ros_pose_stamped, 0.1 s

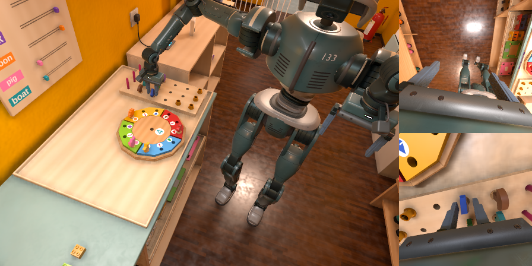R 193 -611 54, -1 0 -100, 25 -97 0, 32. L 358 201 437, 0 0 -100, 0 -100 0, 110. Base. Camera 950 80 911, -59 -31 -75, -55 83 10
right_pose: {position: {x: 0.1928, y: -0.6112, z: 0.0539}, orientation: {x: 0.992, y: 0.126, z: -0.005, w: 0.001}}
right_gripper: {position: 0.0322}
left_pose: {position: {x: 0.3576, y: 0.2013, z: 0.4373}, orientation: {x: 1.000, y: 0.001, z: 0.000, w: 0.000}}
left_gripper: {position: 0.1100}
base: {forward: 0.0000, left: 0.0000, turn_left: 0.000}

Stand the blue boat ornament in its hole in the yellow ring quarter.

right_pose: {position: {x: 0.1919, y: -0.6085, z: 0.0539}, orientation: {x: 0.992, y: 0.126, z: -0.005, w: 0.001}}
right_gripper: {position: 0.0002}
base: {forward: 0.0002, left: 0.0000, turn_left: 0.000}
